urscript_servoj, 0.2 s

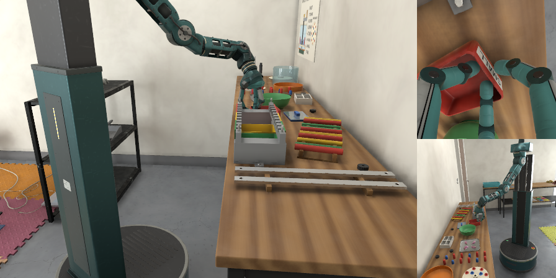R joints 24 34 47 -42 -75 -89, 510 -269 37, 5 -4 -100, 25 97 -3, 23, tips 0 -19 153, 18 10 153, -17 10 153. Torso joints 767. Base. Camera -569 -964 355, 71 62 -33, 65 -76 -1
servoj([0.4135, 0.6020, 0.8174, -0.7361, -1.3033, -1.5516])
rq_move(215)
set_thumb([0.000, -0.019, 0.153])
set_index([0.018, 0.010, 0.153])
set_middle([-0.017, 0.010, 0.153])
set_torso([0.767])
set_base([0.000, 0.000, 0.0000])

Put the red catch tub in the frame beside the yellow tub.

servoj([0.4133, 0.6150, 0.7566, -0.7469, -1.2672, -1.5161])
rq_move(216)
set_thumb([0.000, -0.020, 0.153])
set_index([0.017, 0.010, 0.153])
set_base([0.000, 0.000, 0.0003])
